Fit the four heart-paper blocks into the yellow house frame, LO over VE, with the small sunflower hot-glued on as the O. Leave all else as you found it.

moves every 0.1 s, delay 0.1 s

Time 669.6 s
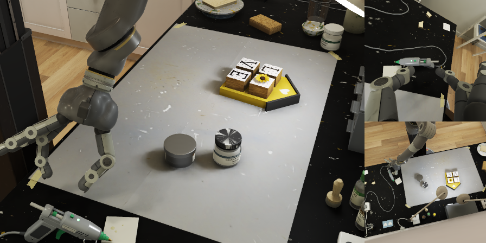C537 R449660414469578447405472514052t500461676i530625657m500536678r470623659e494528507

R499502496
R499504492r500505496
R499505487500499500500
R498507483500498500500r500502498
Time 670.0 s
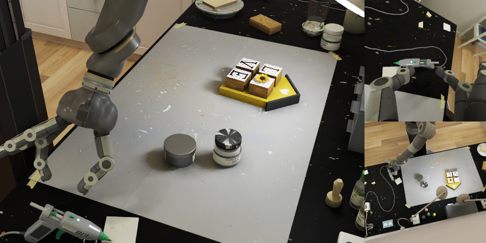C537 R448661412468578447405472514052t500461676i530625657m500536678r470623659e494529505

R497508484
R497509487500499500500
R497511493
R496512498
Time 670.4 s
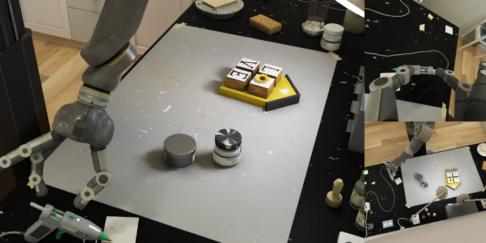C537 R447665405469578446405471512052t500461676i530625657m500536678r470625657e493532498

R496510500
R497508500
R498506500
R499503500
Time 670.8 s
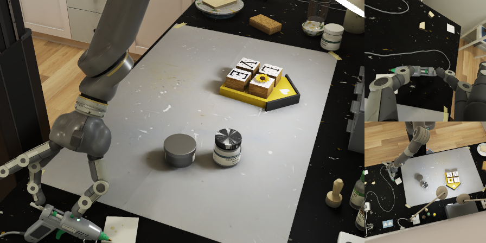C537 R446669405469578446405471512052t500461676i530625657m500536678r470625657e493535495

R499501501
hold
R500500500
Rt500504500m500496500
